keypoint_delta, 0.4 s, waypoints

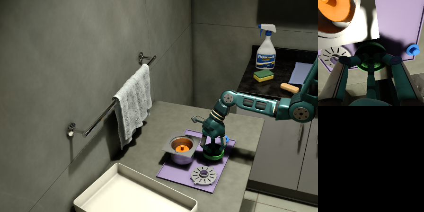R 159 995 1129, 0 100 0, 92 0 40, 15, tips 0 -15 152, 14 8 152, -15 9 152. Camera 1051, -4 56 83, 100 7 0

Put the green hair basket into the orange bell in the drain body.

R470430500514500506486500494t500515493i480489488m522488487
